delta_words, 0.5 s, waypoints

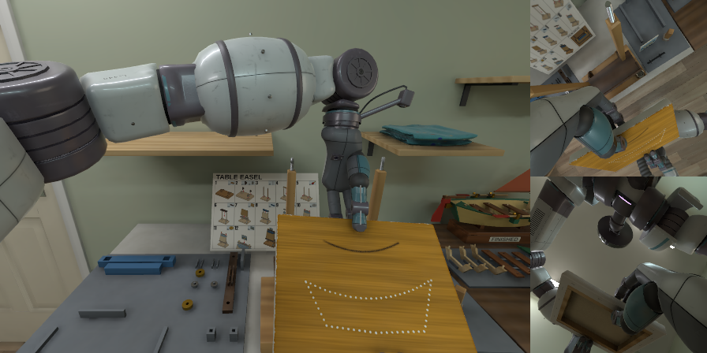R 150 325 201, -1 -71 70, 1 -70 -71, 12, tips 23 45 151, 33 77 154, 9 77 153. L 146 213 349, -4 58 -81, 5 -81 -58, 15, tips 21 -39 154, 34 -74 156, 9 -75 154. Base. Head 0 20. Camera 1389, 0 34 94, 100 0 0

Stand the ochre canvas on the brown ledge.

R away 1 tipaway 0 close 12t502515495i499490497m499491496 L right 0 close 15t503468488i497517494m499513494 E499500
